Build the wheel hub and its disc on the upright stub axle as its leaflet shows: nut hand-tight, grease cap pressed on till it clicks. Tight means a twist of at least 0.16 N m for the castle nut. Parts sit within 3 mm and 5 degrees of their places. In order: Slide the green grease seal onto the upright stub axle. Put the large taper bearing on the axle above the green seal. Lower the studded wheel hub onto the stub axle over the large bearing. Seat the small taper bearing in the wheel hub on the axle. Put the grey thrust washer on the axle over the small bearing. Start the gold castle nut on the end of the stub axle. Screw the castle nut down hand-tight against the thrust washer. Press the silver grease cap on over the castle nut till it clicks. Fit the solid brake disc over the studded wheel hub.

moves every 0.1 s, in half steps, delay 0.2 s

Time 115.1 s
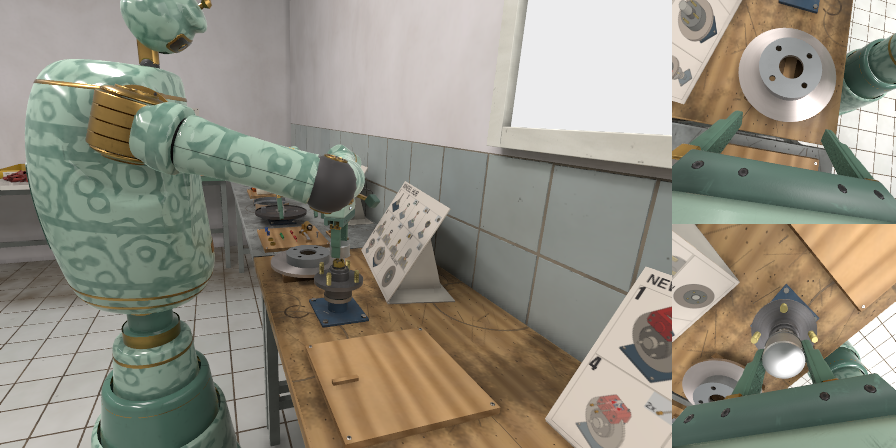C516 R504581481499600500472500404049e498525408 L469586580515587454405500470110e390532593

R498530498
R498530500
R498526500
R498516500
R500512500
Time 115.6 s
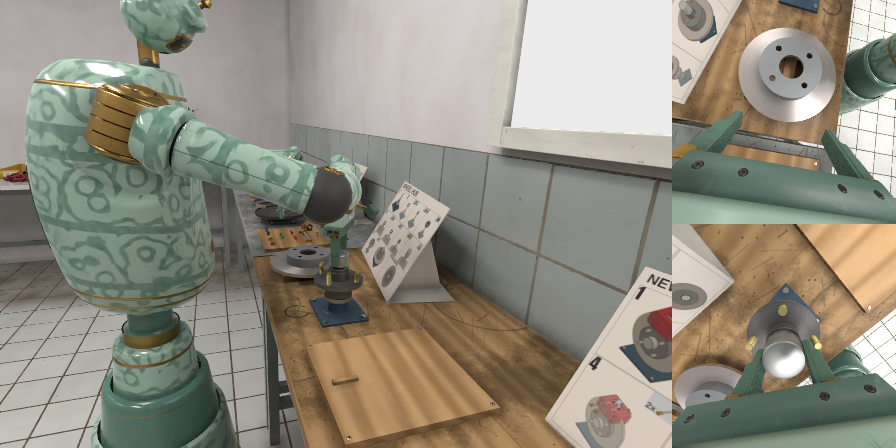C516 R503588481499600500472500404049e496530408 L469586580515587454405500470110e390532593

R500510500
R500510500
R500508498
R500510498
R500514498
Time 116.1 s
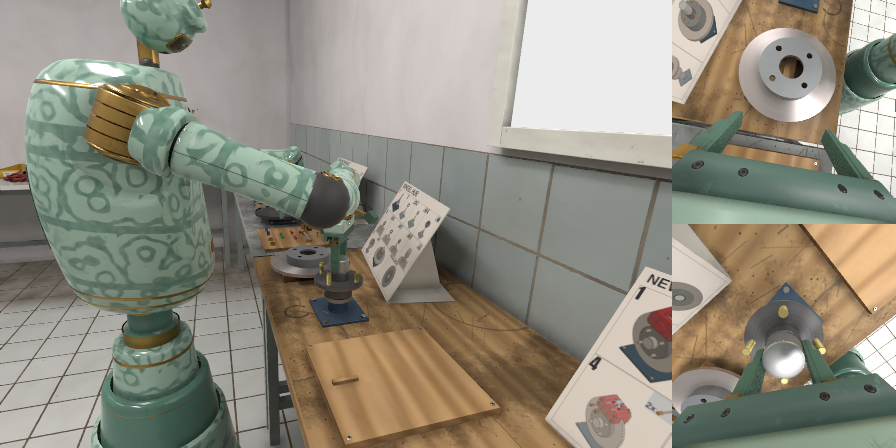C516 R503591481500600500472500404049e496532408 L469586580515587454405500470110e390532593

R500518498
R500518498
hold
hold
R500516498
R500512498
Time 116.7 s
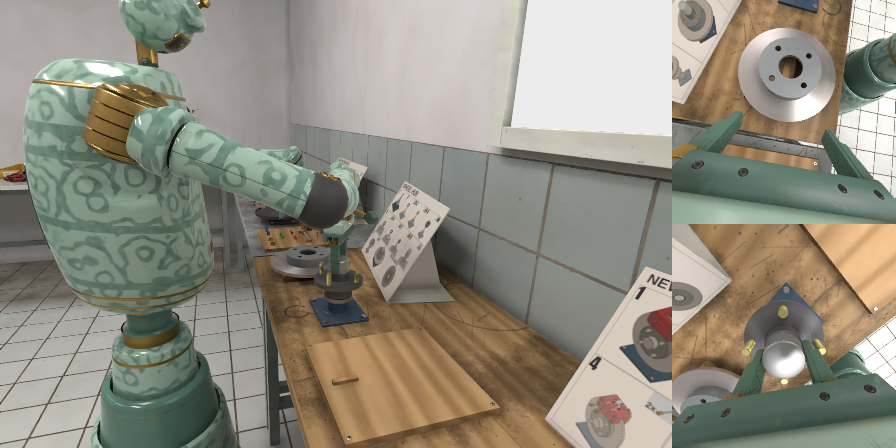C516 R503591481500600500472500404049e496532408 L469586579515587454405500470110e390532593

R500506498
R500502498
R500498498
R500494498
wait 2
R500496500
